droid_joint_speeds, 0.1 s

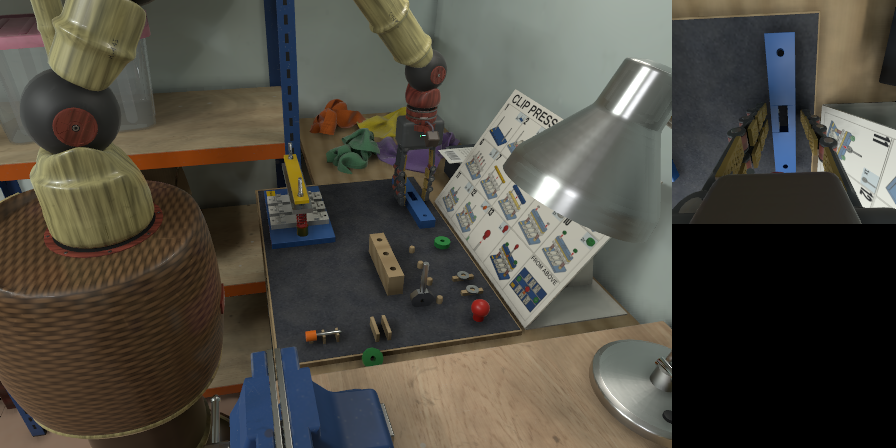R joints -19 31 30 78 0 41 -73, 632 213 1, 0 0 -100, 100 4 0, 48. Torso joints 249. Camera 309 -720 551, 13 83 -55, 99 -15 0

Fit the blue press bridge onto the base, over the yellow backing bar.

[0.00, 0.00, 0.01, 0.01, 0.00, -0.02, 0.00, 0.63, 0.000]
